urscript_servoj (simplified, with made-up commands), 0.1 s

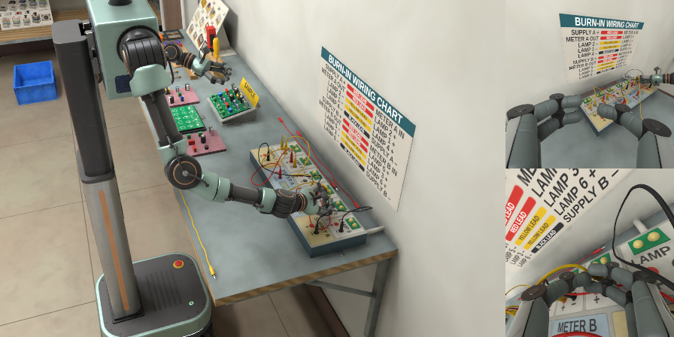R joints 3 27 63 106 -30 42, 593 -389 103, 86 31 -41, -1 -80 -60, 0, tips 0 -6 130, 12 6 132, -12 -1 129. L joints -32 21 139 48 -38 60, 423 147 323, 77 -54 -33, -57 -82 0, 18, tips 0 18 130, 12 -17 130, -12 -17 130. Torso joints 870. Base. Camera -94 -1556 1197, 27 76 -59, 94 -34 0
right: servoj([0.0553, 0.4721, 1.0998, 1.8522, -0.5256, 0.7285])
right: rq_move(255)
right: set_thumb([0.000, -0.006, 0.130])
right: set_index([0.012, 0.006, 0.132])
right: set_middle([-0.012, -0.001, 0.129])
left: servoj([-0.5559, 0.3677, 2.4217, 0.8372, -0.6681, 1.0403])
left: rq_move(218)
left: set_thumb([0.000, 0.018, 0.130])
left: set_index([0.012, -0.017, 0.130])
left: set_middle([-0.012, -0.017, 0.130])
set_torso([0.870])
set_base([0.000, 0.000, 0.0000])

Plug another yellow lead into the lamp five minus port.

right: servoj([0.0603, 0.4705, 1.1013, 1.8018, -0.5228, 0.7664])
right: rq_move(254)
right: set_thumb([0.000, 0.002, 0.125])
right: set_index([0.012, -0.003, 0.127])
right: set_middle([-0.012, -0.004, 0.127])
left: servoj([-0.5545, 0.3671, 2.4208, 0.8368, -0.6694, 1.0400])
left: set_thumb([0.000, 0.019, 0.129])
left: set_index([0.012, -0.017, 0.131])
left: set_middle([-0.012, -0.017, 0.131])
